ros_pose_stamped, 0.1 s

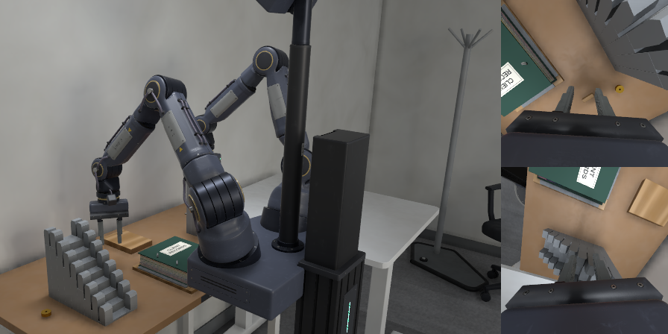R 429 -180 207, 0 0 -100, 90 44 0, 32. L 488 181 111, -9 6 -99, 61 80 -1, 40. Base. Camera -647 1079 746, 55 -79 -27, -81 -58 4
right_pose: {position: {x: 0.4290, y: -0.1799, z: 0.2066}, orientation: {x: -0.529, y: -0.848, z: -0.002, w: 0.000}}
right_gripper: {position: 0.0318}
left_pose: {position: {x: 0.4876, y: 0.1810, z: 0.1110}, orientation: {x: -0.320, y: -0.946, z: -0.012, w: 0.054}}
left_gripper: {position: 0.0398}
base: {forward: 0.0000, left: 0.0000, turn_left: 0.000}

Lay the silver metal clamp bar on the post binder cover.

right_pose: {position: {x: 0.4635, y: -0.2135, z: 0.2248}, orientation: {x: -0.463, y: -0.886, z: 0.001, w: 0.001}}
right_gripper: {position: 0.0305}
left_pose: {position: {x: 0.5251, y: 0.2030, z: 0.1048}, orientation: {x: -0.197, y: -0.978, z: -0.010, w: 0.068}}
